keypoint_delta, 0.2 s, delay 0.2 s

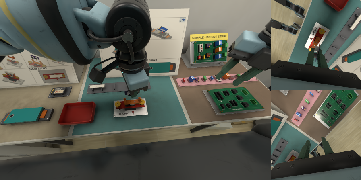R 298 226 199, 0 100 0, 84 0 -55, 38. L -9 276 179, 0 100 0, -34 0 94, 13. Base. Camera 405, 0 83 56, 100 0 0

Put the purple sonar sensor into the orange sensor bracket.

R500500500 L497512489509500489491499510 B500500500
